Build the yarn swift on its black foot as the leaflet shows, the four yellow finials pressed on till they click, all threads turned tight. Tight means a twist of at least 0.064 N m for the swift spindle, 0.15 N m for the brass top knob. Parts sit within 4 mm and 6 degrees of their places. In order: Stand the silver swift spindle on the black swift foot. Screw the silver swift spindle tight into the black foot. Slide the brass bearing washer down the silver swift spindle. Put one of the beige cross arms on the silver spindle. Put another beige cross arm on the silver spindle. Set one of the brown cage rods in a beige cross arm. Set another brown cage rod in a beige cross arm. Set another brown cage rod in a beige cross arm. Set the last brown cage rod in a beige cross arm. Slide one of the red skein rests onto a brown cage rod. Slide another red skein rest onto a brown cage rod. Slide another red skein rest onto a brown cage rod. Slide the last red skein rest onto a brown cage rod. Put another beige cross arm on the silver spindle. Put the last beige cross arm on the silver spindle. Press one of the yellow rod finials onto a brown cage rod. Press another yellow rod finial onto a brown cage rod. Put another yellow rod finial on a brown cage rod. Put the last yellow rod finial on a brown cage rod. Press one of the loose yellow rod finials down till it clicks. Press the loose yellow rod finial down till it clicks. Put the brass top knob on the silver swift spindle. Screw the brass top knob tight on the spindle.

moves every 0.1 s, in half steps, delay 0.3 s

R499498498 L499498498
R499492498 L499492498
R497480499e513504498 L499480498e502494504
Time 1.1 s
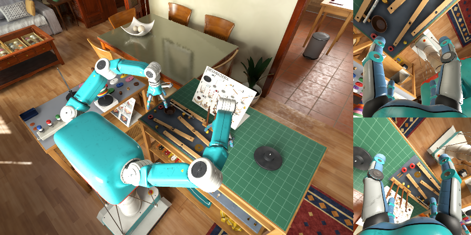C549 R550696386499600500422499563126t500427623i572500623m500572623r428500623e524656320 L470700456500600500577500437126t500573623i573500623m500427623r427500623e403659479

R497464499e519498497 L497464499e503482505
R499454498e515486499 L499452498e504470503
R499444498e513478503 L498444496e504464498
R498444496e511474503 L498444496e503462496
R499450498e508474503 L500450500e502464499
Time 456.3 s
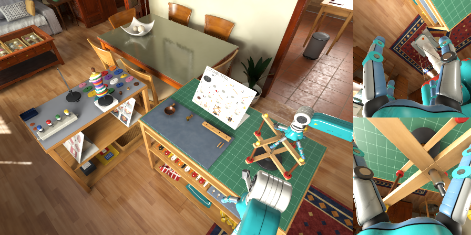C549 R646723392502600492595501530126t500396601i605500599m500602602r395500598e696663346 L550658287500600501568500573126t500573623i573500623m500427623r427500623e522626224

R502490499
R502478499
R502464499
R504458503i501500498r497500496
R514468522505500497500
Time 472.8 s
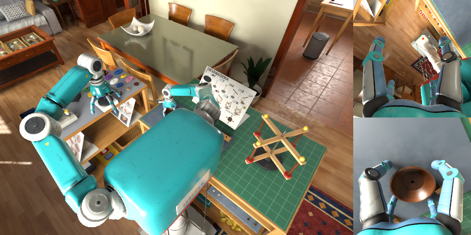C549 R485776504500600500568500574102t500442623i557500623m500558623r442500623e541693466 L419658411500600500569500573126t500573623i573500623m500427623r427500623e390625347

hold
R501496497
hold
hold
Rt500509500i491500500m500492500r509500500
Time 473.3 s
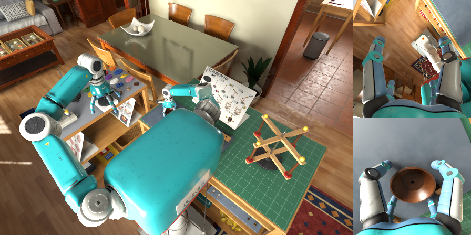C549 R485776503500600500568500574102t500442623i557500623m500558623r442500623e541693466 L419658411500600500569500573126t500573623i573500623m500427623r427500623e390625347

Rt500513500i488500500m500488500r513500500
Ri489500500m500488500
Ri495500500m500495500r505500500
Rt500493500i498500500m500498500r502500500
Rt500497500i492500500m500493500r508500500
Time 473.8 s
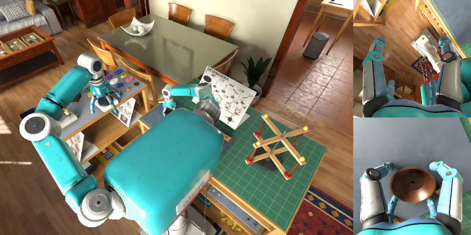C549 R485776503500600500568500574088t500450623i551500623m500552623r449500623e541693466 L419658411500600500569500573126t500573623i573500623m500427623r427500623e390625347

Rt500501500i499500500m500498500r501500500
hold
Rt500501500i501500500m500500499r499500500
Rt500502500i501500500m500501500r499500500
hold
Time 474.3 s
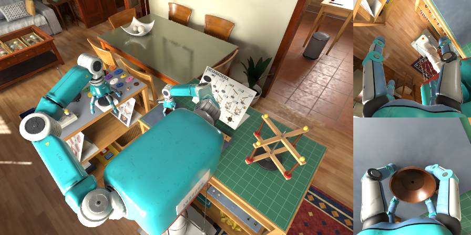C549 R485776503500600500568500574078t500451623i543500623m500543623r458500623e541693466 L419658411500600500569500573126t500573623i573500623m500427623r427500623e390625347

hold
hold
hold
hold
hold
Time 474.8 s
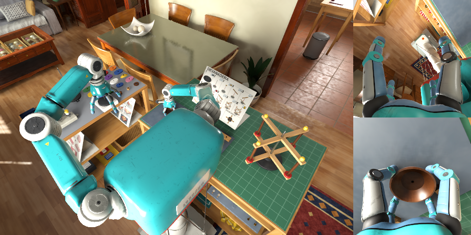C549 R485776503500600500568500574076t500455623i544500623m500544623r456500623e541693466 L419658411500600500569500573126t500573623i573500623m500427623r427500623e390625347

R501486497
R502468499
R502454499
R504450498
R509450495500504500500
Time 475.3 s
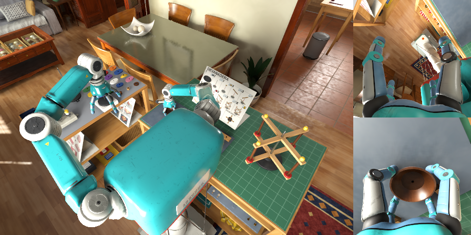C549 R485774503500600499568500574076t500455623i544500623m500544623r456500623e542692466 L419658411500600500569500573126t500573623i573500623m500427623r427500623e390625347

R517448494500512500500
R535438489500526500500
R555424481498542501500
R573414476498554501500
R581406474500560500500
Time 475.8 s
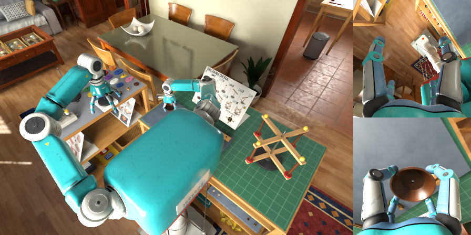C549 R487763503500600500570500571076t500455623i544500623m500544623r456500623e547686468 L419658411500600500569500573126t500573623i573500623m500427623r427500623e390625347

R582404471500562500500
R580402472498562501500
R583402473498564501500
R583404473498564501500
R583404473498562501500
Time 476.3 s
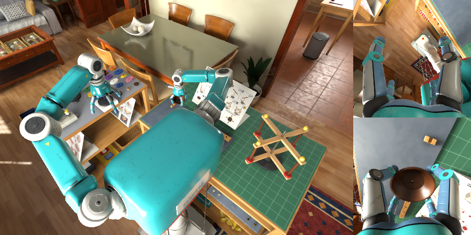C549 R507737497500600500597500523076t500455623i544500623m500544623r456500623e573662463 L419658411500600500569500573126t500573623i573500623m500427623r427500623e390625347

R584402475499562498500
R579406475499560498500
R571418477498552501500
R558434481498542501500
R540452486500528500500
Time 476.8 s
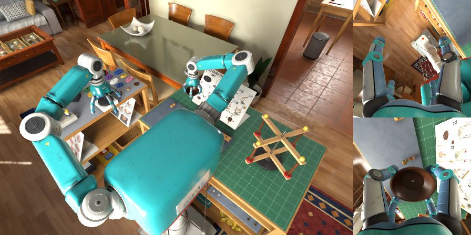C549 R527714491500600500595500470076t500455623i544500623m500544623r456500623e583633450 L419658411500600500569500573126t500573623i573500623m500427623r427500623e390625347

R525472492499516498500
R513488495
R505496497500502500500
hold
hold
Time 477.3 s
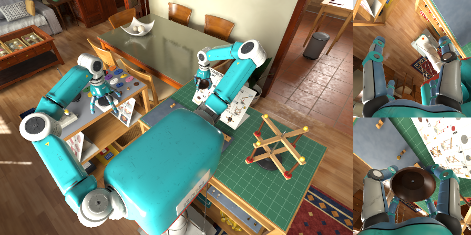C549 R540699487500600500579500439076t500455623i544500623m500544623r456500623e583614435 L419658411500600500569500573126t500573623i573500623m500427623r427500623e390625347

B498500501
R504498498 B493500501
B486500501
B479500501
B471500501
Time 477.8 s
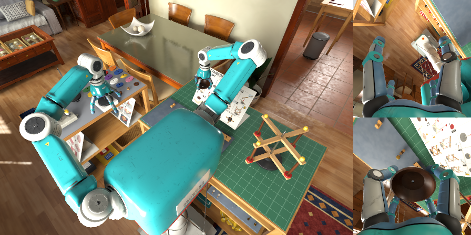C549 R541698487500600499579500438076t500455623i544500623m500544623r456500623e583614434 L419658411500600500569500573126t500573623i573500623m500427623r427500623e391625346

B464500501
B458500502
B452500502
B445500502
B441500502
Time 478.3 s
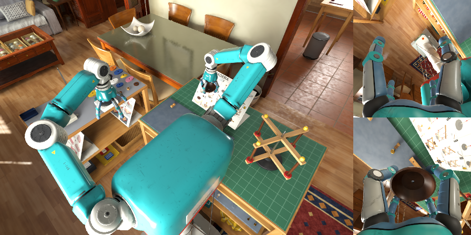C549 R550699478500600499579500438076t500455623i544500623m500544623r456500623e593614425 L429658402500600500569500573126t500573623i573500623m500427623r427500623e400625337

B437500501
B433500501
B430500502
R517498489 B429499502
B430499502
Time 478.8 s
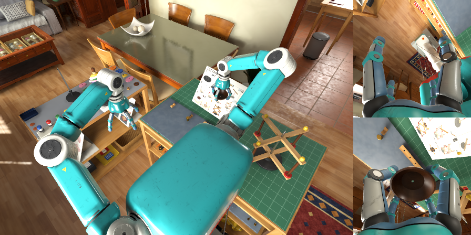C549 R567700461501600498579498438076t500455623i544500623m500544623r456500623e615611401 L445661385501600499568500573126t500573623i573500623m500427623r427500623e422624315

B428500498
B430501498
R478512518 B432501499
B435500500
B438500502
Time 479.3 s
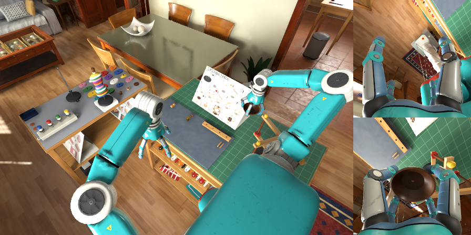C549 R603697429499600501579501439076t500455623i544500623m500544623r456500623e642614380 L482656351499600501568500574126t500573623i573500623m500427623r427500623e451625289

R504500498 B442500502
B446500502
B452500503
B458500503
B465500502
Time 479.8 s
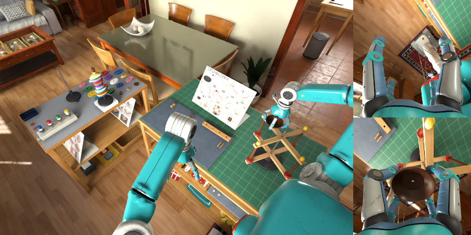C549 R629698406500600500579500439076t500455623i544500623m500544623r456500623e673615354 L508658328499600501568500573126t500573623i573500623m500427623r427500623e481626263

B472500502
B479500502
R496502502 B487500502
B494500502
hold
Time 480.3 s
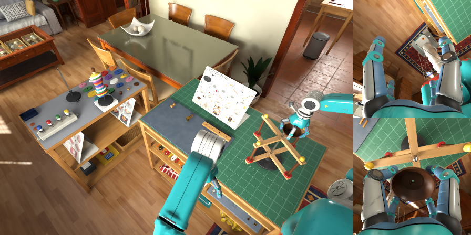C549 R642698393500600500580500439076t500455623i544500623m500544623r456500623e684615343 L522658315499600501568500574126t500573623i573500623m500427623r427500623e493626252

hold
hold
hold
R504514495500502500500
R505526493
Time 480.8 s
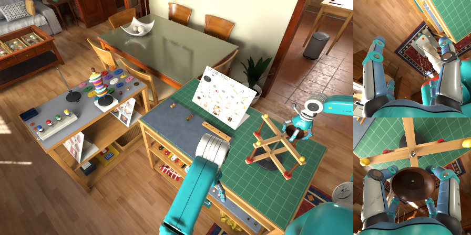C549 R644698391500600500580500440076t500455623i544500623m500544623r456500623e687615341 L523658313500600500567500574126t500573623i573500623m500427623r427500623e496626249

R504528494500502500500
R503524496
R501514497
hold
R500502500
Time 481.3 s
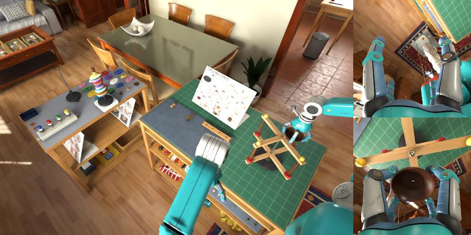C549 R644702390500600499579500439076t500455623i544500623m500544623r456500623e686616342 L523658313500600500567500574126t500573623i573500623m500427623r427500623e496626249

hold
hold
hold
hold
hold
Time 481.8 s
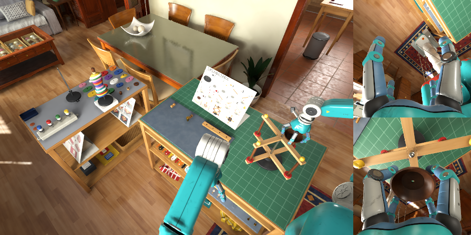C549 R644704390500600500579500439076t500455623i544500623m500544623r456500623e686616343 L523658313500600500567500574126t500573623i573500623m500427623r427500623e496626249

R504506498
hold
R502504499
hold
hold
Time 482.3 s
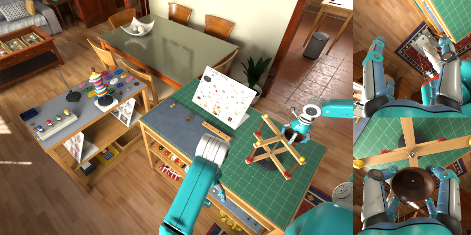C549 R644704390500600500579500439076t500455623i544500623m500544623r456500623e686617343 L523658313500600500567500574126t500573623i573500623m500427623r427500623e496626249

R499502516
R495502534499500503500
R494504541496500505500
R494504541495500503500
R494502537496500502500
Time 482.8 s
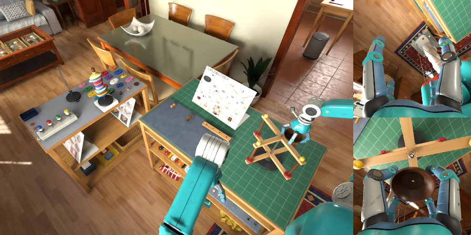C549 R644704393500600500579500439076t500455623i544500623m500544623r456500623e686619345 L523658313500600501567500574126t500573623i573500623m500427623r427500623e496626249

R496502531
R498506519
R498508505500500500500
R502510499
R502508499
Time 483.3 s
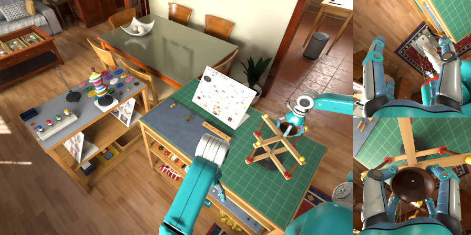C549 R642705403497600496579500439076t500455623i544500623m500544623r456500623e687628352 L523658313500600501567500574126t500573623i573500623m500427623r427500623e496626249

R502508499
R501508497
R501510497
R502510499
R500510500
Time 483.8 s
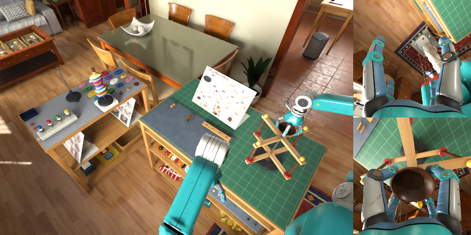C549 R642706403498600496579499439076t500455623i544500623m500544623r456500623e687629353 L523658313500600500567500574126t500573623i573500623m500427623r427500623e496626249

R500510500
R502510499
R502510499
hold
hold
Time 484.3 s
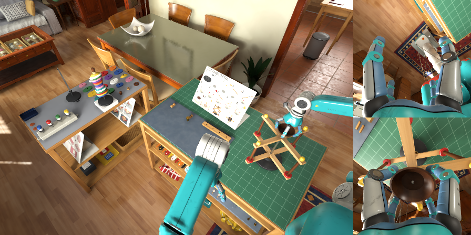C549 R642709403498600496579499439076t500455623i544500623m500544623r456500623e687630353 L523658313500600500567500574126t500573623i573500623m500427623r427500623e496626249

hold
hold
hold
Rt500492500i509500500m500509500r491500500
Rt500489500i511500500m500511500r488500500
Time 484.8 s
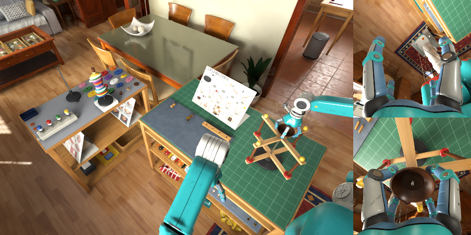C549 R642710403498600496579499439076t500455623i544500623m500544623r456500623e687631353 L523658313500600500567500574126t500573623i573500623m500427623r427500623e496626249

Ri510500500m500510500r490500500
hold
hold
hold
hold
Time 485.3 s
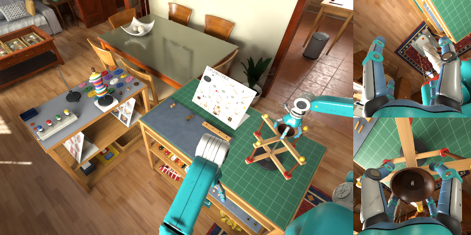C549 R642710403498600496579499439095t500445624i554500623m500553623r446500623e687631353 L523658313500600500567500574126t500573623i573500623m500427623r427500623e496626249

hold
hold
hold
hold
hold
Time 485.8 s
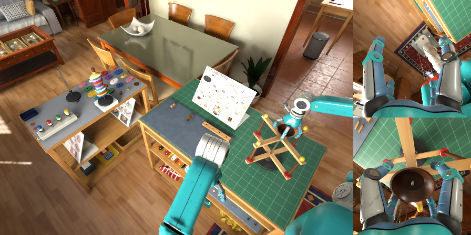C549 R642710403498600496579499439098t500444623i556500623m500556623r444500623e687631353 L523658313500600500567500574126t500573623i573500623m500427623r427500623e496626249

R501488497
R501466497
R493446499500506500500
R479438502500518500500
R471442506500524500500
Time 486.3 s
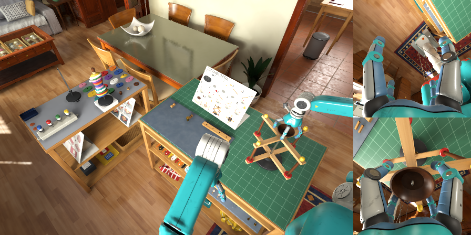C549 R642708403498600496579499439098t500444623i556500623m500556623r444500623e687629352 L523658313500600500567500574126t500573623i573500623m500427623r427500623e496626249

R471456506500524500500
R479474504500516500500
R491490500500508500500
hold
hold
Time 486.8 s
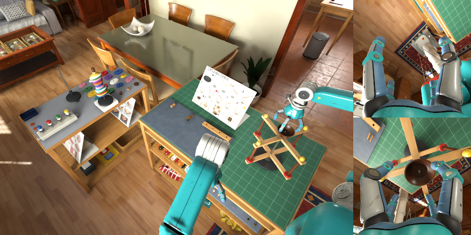C549 R637694404497600497569499427098t500444623i556500623m500556623r444500623e686629353 L523658313500600500567500574126t500573623i573500623m500427623r427500623e496626249

hold
hold
hold
R502502499 B504500500
B513500500
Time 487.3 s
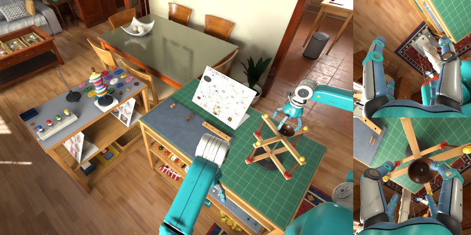C549 R635692404497600497566499425098t500444623i556500623m500556623r444500623e686630354 L523658313500600500567500574126t500573623i573500623m500427623r427500623e496626249

B523500499
B531500499
B540500498
B548500498
B554500497
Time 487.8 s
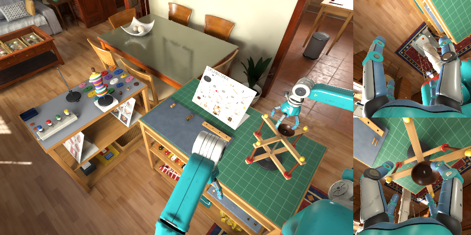C549 R632692408497600497566500425098t500444623i556500623m500556623r444500623e682630357 L520657316499600501567500574126t500573623i573500623m500427623r427500623e492626253

B559500496
B564499496
B567499495
B569499496
B569499496
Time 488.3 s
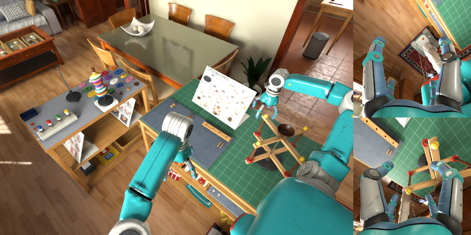C549 R611692426497600497566499425098t500444623i556500623m500556623r444500623e662630375 L499658334500600501567500574126t500573623i573500623m500427623r427500623e471626271

B568498496
B565498498
B561498501
B554498502
B549499503
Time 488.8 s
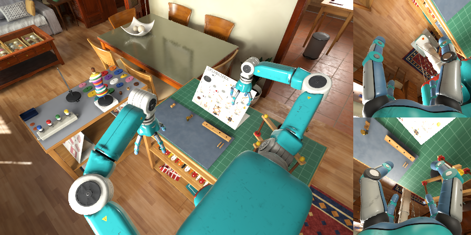C549 R586693450497600497565499424098t500444623i556500623m500556623r444500623e636630398 L472658361500600500568500573126t500573623i573500623m500427623r427500623e444626297

B541499505
B531499504
R529494474 B522499504
R505506497499496498500 B514499504
R511496495
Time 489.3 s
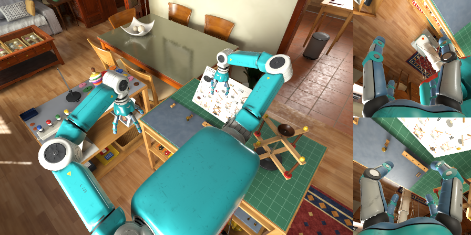C549 R564693471497600497563499423098t500444623i556500623m500556623r444500623e614621412 L451658382500600501569500572126t500573623i573500623m500427623r427500623e421623317

L517496485
R527488482504496498500
L504502500
hold
R516492492
